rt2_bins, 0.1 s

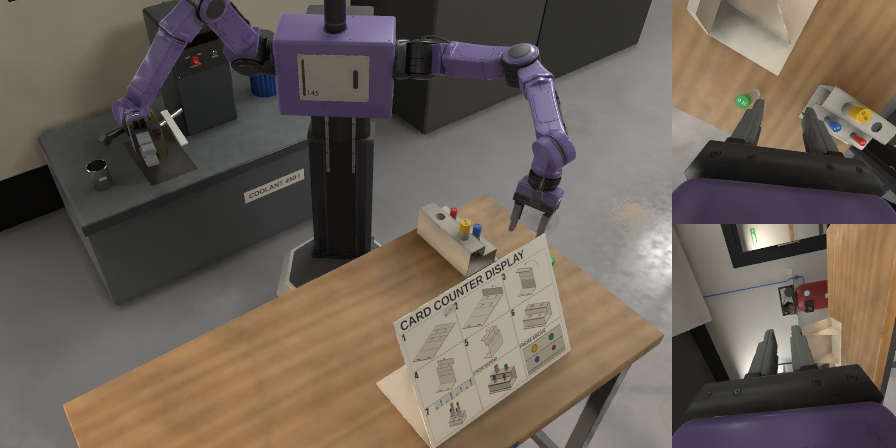R 554 -391 1220, 86 50 1, 1 -1 -100, 22. L 591 492 1069, 21 -13 -97, -52 -86 0, 54. Base. Camera 1693 151 2127, -72 -7 -69, -8 100 -2

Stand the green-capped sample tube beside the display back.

0 128 128 128 128 128 128 195 132 136 125 127 128 141 108 128 128 128
